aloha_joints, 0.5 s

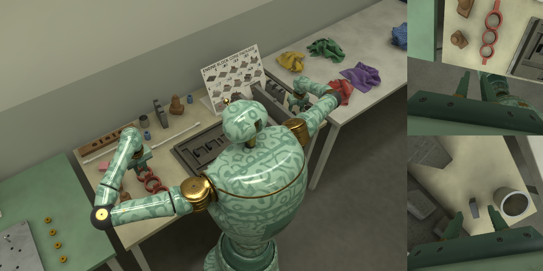R joints 64 81 -83 67 116 -77 30, 374 -645 862, 0 -1 -100, -40 -91 1, 56. L joints 94 75 -67 128 153 -135 105, 349 328 1112, 0 1 -100, 0 -100 -1, 24. Torso joints 348. Base. Camera -459 514 2221, 56 -34 -76, -57 -82 -4
[1.640, 1.309, -1.176, 2.239, 2.665, -2.360, 1.837, 0.22, 1.125, 1.411, -1.454, 1.170, 2.031, -1.340, 0.531, 0.51, 0.348, 0.000, 0.000, 0.000]

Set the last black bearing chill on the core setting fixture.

[1.640, 1.309, -1.176, 2.239, 2.664, -2.360, 1.837, 0.22, 1.074, 1.349, -1.464, 1.098, 2.032, -1.277, 0.479, 0.51, 0.348, 0.000, 0.000, 0.000]
